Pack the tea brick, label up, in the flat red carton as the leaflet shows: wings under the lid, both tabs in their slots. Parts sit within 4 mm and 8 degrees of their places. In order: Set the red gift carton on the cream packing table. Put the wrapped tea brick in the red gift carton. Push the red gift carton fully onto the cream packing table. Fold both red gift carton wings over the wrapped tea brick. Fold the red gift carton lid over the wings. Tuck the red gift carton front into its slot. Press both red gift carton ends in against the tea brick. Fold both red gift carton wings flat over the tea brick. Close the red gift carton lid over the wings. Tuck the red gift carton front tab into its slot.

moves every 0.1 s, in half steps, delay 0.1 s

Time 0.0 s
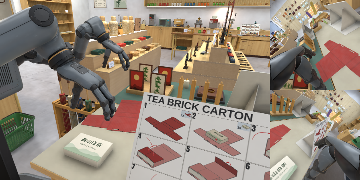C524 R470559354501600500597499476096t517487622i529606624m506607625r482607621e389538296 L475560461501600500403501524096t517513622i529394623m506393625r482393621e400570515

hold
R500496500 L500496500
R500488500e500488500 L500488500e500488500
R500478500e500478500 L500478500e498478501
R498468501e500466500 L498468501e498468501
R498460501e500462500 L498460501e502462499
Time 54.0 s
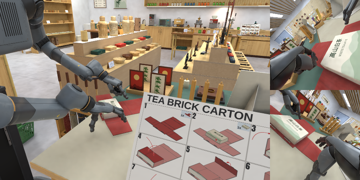C524 R472609405515599508586484549096t517478617i530615618m506616620r481616616e416532310 L477610475523597495405524522000t535423594i529394623m506460565r487462559e363537504

L501500502
R503500501
hold
L500500500
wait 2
Rt509506503i500503499m500501500
Rt538529505i501510495m500509498r500503498
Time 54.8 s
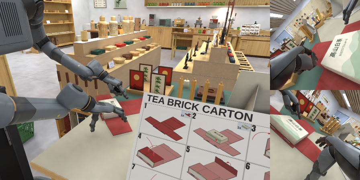C524 R473609405515599508586484549096t517478617i530615618m506616620r481616616e416532311 L477610476523597495405524522000t535423594i529394623m506460565r487462559e363537504

Rt559562492i502516490m500522493r499511495
Rt550588470i502519485m500528488r498518490
Rt509593455i502517484m500524486r498522485
Rt484565465
Rt476533483m500505495r499509492
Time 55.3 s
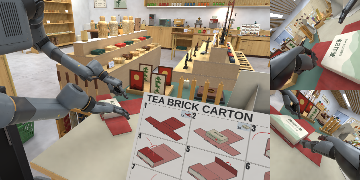C524 R473609405514599508586484549045t580582584i533639600m506648606r479638603e416532311 L477610476523597495405524522000t535423594i529394623m506460565r487462559e363537504

Rt489509497i500499501m500498502
Rt493497507i499493507m500465520r502486511
Rt490488515i498481516m500412511r506435521
Rt481483516i497476518m500398467r509400490
Rt475484511m500433441r506418447
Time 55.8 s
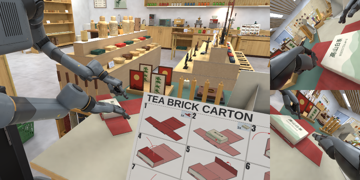C524 R473609405514599508586484549000t559590588i532629609m506583623r483598620e416532311 L477610476523597495405524522000t535423594i529394623m506460565r487462559e363537504

Rt481490504
Rt491491501r500494471
Rt498492498i500497501m500500495r500500494
Rt498491495i499494503r500501496
R500518500506500492500t498492498 L500514500499498498500
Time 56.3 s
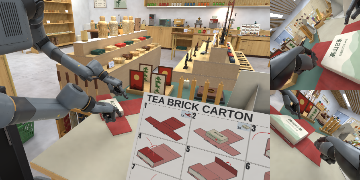C524 R473609405515599508586484549000t537584596i530614618m506540565r487537563e416532311 L477610476523597495405524522000t535423594i529394623m506460565r487462559e363537504

R502544499511500482500t498496499 L500534500498498494500
R497552499513500481500t499498500i500499500 L499540498497500490500
R497544499510500484500e452546513 L499538498498500488500
R499532498505500490500t500499500 L499530498499500490500
R498524501 L499522498t501500501i500496497
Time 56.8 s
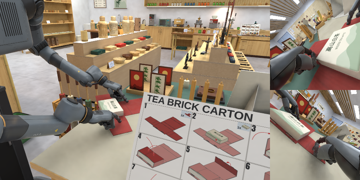C524 R473618405527595515583470547000t535578595i529609621m506540565r487538560e405543313 L477618476529595493407530521000t535423594i529394623m506460565r487462559e361543497

R499514496502502499500 L503518495500502500500i500497497
R498506492500504500500 L508514491501504504500i500497497
R498504486499508503500i500498501 L515510483501508504500
R494504481499510503500 L522508476501510504500i500500499
R490504476499514503500 L523506472501514504500t500501501i500501499
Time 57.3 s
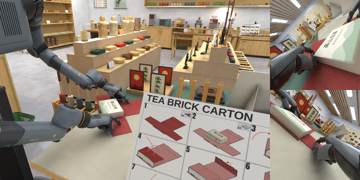C524 R472620403529595515584467543000t535577594i530612620m506540565r487538560e401546313 L479620474532594491409533525000t535422594i530388619m506460565r487462559e365545497

R488504474500516500500i500497502 L525506467503516503500
R490504474498516501500i500496502 L527506464503516503500
R490504474499516503500e489500491 L527504464501516504500i500502501
R488504474499516503500 L527504464501516504500
R488504476499516503500 L525506465501516504500i500502502
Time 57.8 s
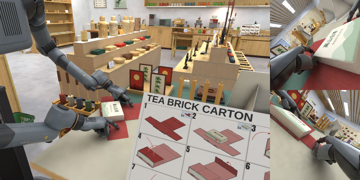C524 R469620396531594511589467530000t535577594i530611620m506540565r487538560e396547310 L486620465530594487413533537000t535423595i530388618m506460565r487462559e377543503

R490504476499516503500 L524506463501516502500i500503502
R488504476499516503500i500496501 L524506463503516501500t501501500
R489504478499516503500 L524506463503516503500i500503502
R490504480499516503500 L524506463503516503500t500500499i499505503
R492504482499514503500 L523506466503516503500i500504502
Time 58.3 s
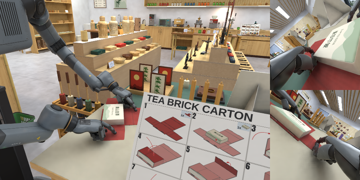C524 R466620390532594506593467517000t535577594i530610620m506540565r487538560e391549309 L493620455529594483420534550000t536424595i530389620m506460565r487462559e390541506

R492506482499512503500 L519508469504514505500i500504502
R493506485499512503500 L515508474502512506500i500503502
R494506489499508503500i500497502 L510508480501508504500
R498506492499504503500 L507510487503504503500
L501510491
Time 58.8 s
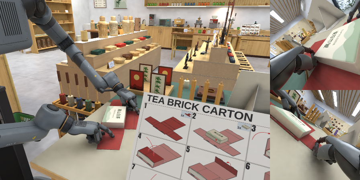C524 R464620387533594503594467508000t535577594i530611620m506540565r487538560e388550309 L497620449527594479426534557000t535423594i530390621m506460565r487462559e399539507

Ri500495502 Li500502501
hold
Lt501499500i500502501
R501498497 L499500496i500501501
R501486497i500495501e508494491 L499490496i500502501
R501472497e508490487 L501476496i500503501
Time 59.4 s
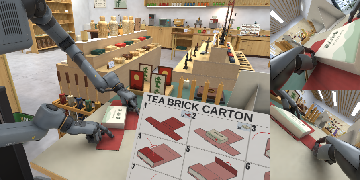C524 R464619387533595503594467508000t535577594i529608622m506540565r487538560e388550308 L497619448526594479426533558000t536423595i529390622m506460565r487462559e399538508

R501462497i500500499e504488486 L500462500i500504501
R498468492501500502500i500503499e501486483 L496456514503498503500t500500499i500499499
R496480482502498506500i500504499 L489456533501494504500
R498484473500496508500 L478462555502486506500t499500500i500497499
R500484466501494510500 L463474575503478510500
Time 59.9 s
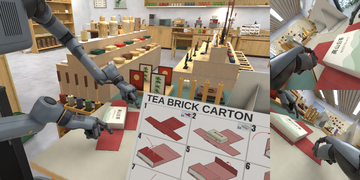C524 R463612383529596504595471509000t535577594i530610621m506540565r487538560e388546302 L495608455524595482421530554000t536422594i529391621m506460565r487462559e395530514

R495486464504496511500 L451486583504474511500
R490490463503496510500 L446492580504474511500
R490494461500498508500 L442496577503474510500
R490498461500500508500 L437502574503474510500
R488502462502500508500e491474471 L432510570500476508500
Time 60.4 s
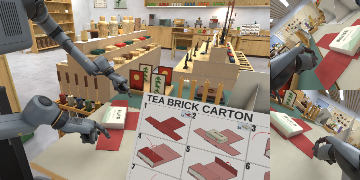C524 R461609373520598506597480511000t535577594i530610621m506540565r487538560e385539293 L479606477517598490408520534000t535422594i530390621m506460565r487462559e375523518

R486504462502498506500 L428518565500480506500
R488504470499498504500 L434518550500484506500
R490504476499500504500 L447516538502486506500
R493502485 L469510522501492502500
hold
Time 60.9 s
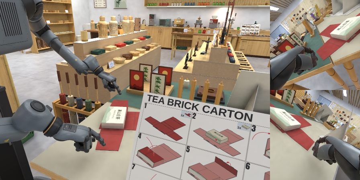C524 R458610366516599507598484512000t535577594i530610621m506540565r487538560e383534288 L464610490514599492403516520000t535422594i529390621m506460565r487462559e360520514

L498502501
hold
hold
L500500500
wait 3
R499522498 L501522497
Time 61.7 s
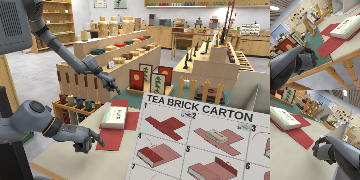C524 R458610365516599507598484512000t535577594i530610621m506540565r487538560e383534288 L464610490514599492403516521000t535422594i529390621m506460565r487462559e360520514

R497544499501502502500 L502542493500502500500
R499542503 L501542491
R502528506 L500530492
R502514512e510508512 L498516488
R498506515 L497508484i500499499
